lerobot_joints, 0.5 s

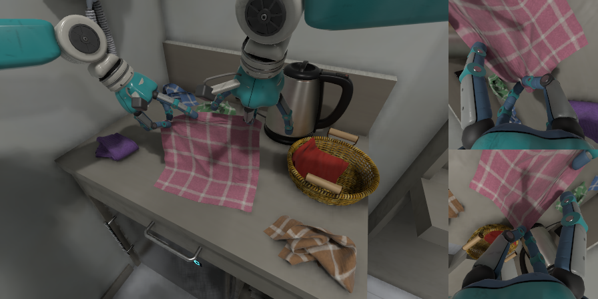R joints 74 10 -80 71 55 -70 89, 512 44 306, 35 8 -93, 93 -17 33, 0, tips 0 -2 125, 76 0 122, 0 6 127, -75 0 122. L joints 38 45 -46 80 75 -54 23, 536 235 254, 27 -46 -85, -95 -2 -30, 0, tips 0 6 120, 76 0 122, 0 -6 119, -75 0 121. Torso joints 561. Base. Head 13 41. Camera 158 18 533, 73 16 -66, 22 -98 0
{"right_j1.pos": 73.9, "right_j2.pos": 10.3, "right_j3.pos": -79.5, "right_j4.pos": 70.7, "right_j5.pos": 55.2, "right_j6.pos": -69.9, "right_j7.pos": 89.3, "right_grip.pos": 0, "right_thumb_x.pos": 0.0, "right_thumb_y.pos": -2.1, "right_thumb_z.pos": 124.5, "right_index_x.pos": 75.6, "right_index_y.pos": 0.0, "right_index_z.pos": 121.8, "right_middle_x.pos": 0.0, "right_middle_y.pos": 6.3, "right_middle_z.pos": 126.9, "right_ring_x.pos": -74.9, "right_ring_y.pos": 0.0, "right_ring_z.pos": 121.8, "left_j1.pos": 38.0, "left_j2.pos": 44.9, "left_j3.pos": -46.2, "left_j4.pos": 80.2, "left_j5.pos": 75.5, "left_j6.pos": -54.4, "left_j7.pos": 23.2, "left_grip.pos": 0, "left_thumb_x.pos": 0.0, "left_thumb_y.pos": 6.5, "left_thumb_z.pos": 119.7, "left_index_x.pos": 75.7, "left_index_y.pos": 0.0, "left_index_z.pos": 122.0, "left_middle_x.pos": 0.0, "left_middle_y.pos": -5.7, "left_middle_z.pos": 119.4, "left_ring_x.pos": -75.4, "left_ring_y.pos": 0.0, "left_ring_z.pos": 121.4, "t1.pos": 561.5, "forward.pos": 0.0, "left.pos": 0.0, "turn_left.pos": 0.0, "pan.pos": 12.5, "tilt.pos": 41.3}

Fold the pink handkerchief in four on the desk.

{"right_j1.pos": 72.2, "right_j2.pos": 7.2, "right_j3.pos": -81.1, "right_j4.pos": 61.9, "right_j5.pos": 51.6, "right_j6.pos": -64.6, "right_j7.pos": 86.7, "right_grip.pos": 0, "right_thumb_x.pos": 0.0, "right_thumb_y.pos": 19.3, "right_thumb_z.pos": 109.7, "right_index_x.pos": 75.6, "right_index_y.pos": 0.0, "right_index_z.pos": 121.9, "right_middle_x.pos": 0.0, "right_middle_y.pos": -25.5, "right_middle_z.pos": 103.9, "right_ring_x.pos": -74.9, "right_ring_y.pos": 0.0, "right_ring_z.pos": 121.7, "left_j1.pos": 39.1, "left_j2.pos": 39.6, "left_j3.pos": -46.3, "left_j4.pos": 70.2, "left_j5.pos": 75.0, "left_j6.pos": -49.7, "left_j7.pos": 17.6, "left_grip.pos": 0, "left_thumb_x.pos": 0.0, "left_thumb_y.pos": -3.1, "left_thumb_z.pos": 113.7, "left_index_x.pos": 76.0, "left_index_y.pos": 0.0, "left_index_z.pos": 121.9, "left_middle_x.pos": 0.0, "left_middle_y.pos": 9.7, "left_middle_z.pos": 109.4, "left_ring_x.pos": -75.2, "left_ring_y.pos": 0.0, "left_ring_z.pos": 121.5, "t1.pos": 561.3, "forward.pos": -0.1, "left.pos": 0.0, "turn_left.pos": 0.0, "pan.pos": 12.6, "tilt.pos": 41.4}
